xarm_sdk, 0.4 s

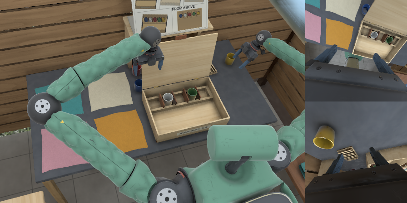R 745 -560 122, 3 50 -86, -100 6 0, 80. L 634 100 404, 0 0 -100, 0 -100 0, 110. Base. Camera -169 453 1450, 50 -25 -83, -35 -93 7
right.set_servo_cartesian([745.2, -560.4, 122.2, 179.7, 30.2, -93.7])
right.set_gripper_position(616)
left.set_servo_cartesian([633.8, 99.5, 404.5, -179.9, 0.1, 0.1])
left.set_gripper_position(850)
base.move(0.0, 0.0, 0.0)

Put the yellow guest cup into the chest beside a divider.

right.set_servo_cartesian([794.8, -588.6, 108.4, 179.9, 29.9, -93.7])
left.set_servo_cartesian([633.9, 99.5, 404.4, -180.0, 0.1, 0.1])
